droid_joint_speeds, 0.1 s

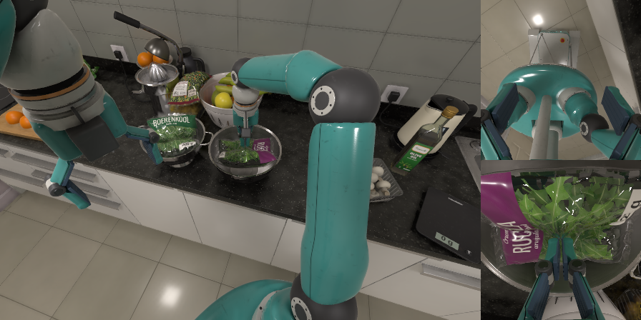R joints 19 22 87 -21 66 30, 475 -415 999, -1 0 -100, 65 76 0, 2. L joints -51 32 56 -13 108 49, 367 -57 1247, 0 0 -100, 0 -100 0, 96. Torso joints 537. Camera 117 -54 1509, 47 -44 -77, -69 -72 0

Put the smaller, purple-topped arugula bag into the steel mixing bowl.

[0.13, 0.20, 0.25, -0.08, -0.46, 0.06, 0.97, -0.01, 0.00, 0.00, 0.00, 0.00, 0.00, 0.00, 0.000]
